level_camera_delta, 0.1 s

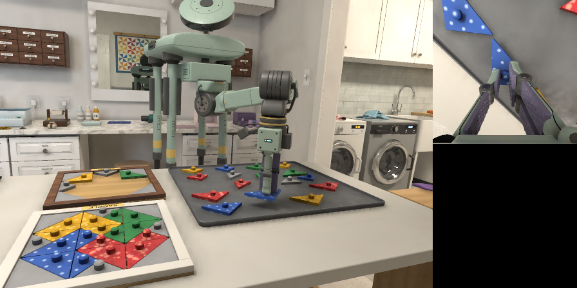R 137 232 680, 0 100 0, 35 0 94, 13. Base. Camera 293, 1 19 98, 100 -4 0

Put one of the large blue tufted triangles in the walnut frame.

R470488501500480499487 B500500500
